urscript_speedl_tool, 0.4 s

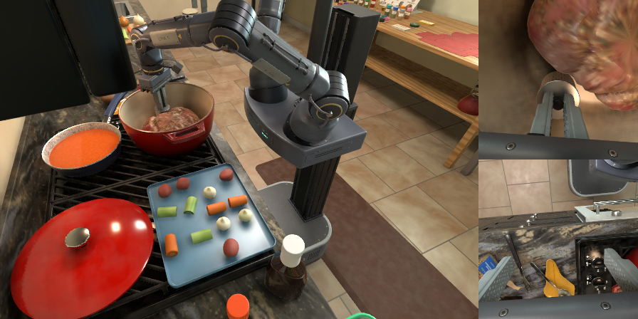R -149 273 1121, 0 100 0, 40 0 -92, 110. L -270 498 817, 0 100 0, -37 0 -93, 12. Base. Camera 575, 0 68 73, 100 0 0

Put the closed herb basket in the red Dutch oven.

speedl(in_tool([0.000, 0.000, 0.000, 0.00, 0.00, 0.00]), a=5) # right
rq_move(0) # right
speedl(in_tool([0.000, -0.001, 0.001, 0.00, 0.00, 0.00]), a=5) # left
rq_move(145) # left
set_base([0.000, 0.000, 0.000])
